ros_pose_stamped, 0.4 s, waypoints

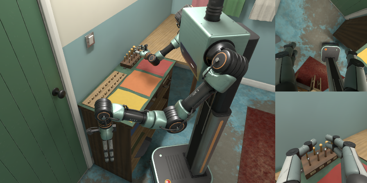R 261 -694 986, 39 -92 -3, -92 -39 0, 22, tips 0 -20 146, 12 19 147, -12 19 146. L 545 237 1014, 0 0 -100, 0 -100 0, 126, tips 0 75 145, 12 -74 147, -12 -74 147. Base. Camera 503 806 1828, -12 -74 -66, -99 15 1
right_pose: {position: {x: 0.2612, y: -0.6937, z: 0.9863}, orientation: {x: 0.599, y: -0.397, z: 0.580, w: 0.384}}
right_gripper: {position: 0.0220}
right_thumb: {thumb_x: 0.0000, thumb_y: -0.0202, thumb_z: 0.1456}
right_index: {index_x: 0.0115, index_y: 0.0190, index_z: 0.1468}
right_middle: {middle_x: -0.0115, middle_y: 0.0188, middle_z: 0.1461}
left_pose: {position: {x: 0.5452, y: 0.2370, z: 1.0137}, orientation: {x: -1.000, y: 0.000, z: 0.000, w: 0.001}}
left_gripper: {position: 0.1261}
left_thumb: {thumb_x: 0.0000, thumb_y: 0.0751, thumb_z: 0.1454}
left_index: {index_x: 0.0115, index_y: -0.0741, index_z: 0.1465}
left_middle: {middle_x: -0.0115, middle_y: -0.0741, middle_z: 0.1465}
base: {forward: 0.0000, left: 0.0000, turn_left: 0.000}

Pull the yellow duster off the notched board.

right_pose: {position: {x: 0.2608, y: -0.6935, z: 0.9867}, orientation: {x: 0.599, y: -0.397, z: 0.580, w: 0.384}}
right_gripper: {position: 0.0223}
right_thumb: {thumb_x: 0.0000, thumb_y: -0.0206, thumb_z: 0.1457}
right_index: {index_x: 0.0115, index_y: 0.0192, index_z: 0.1467}
right_middle: {middle_x: -0.0115, middle_y: 0.0198, middle_z: 0.1461}
left_pose: {position: {x: 0.5454, y: 0.2367, z: 1.0139}, orientation: {x: -1.000, y: 0.000, z: 0.000, w: 0.001}}
base: {forward: 0.0180, left: 0.0141, turn_left: -0.205}
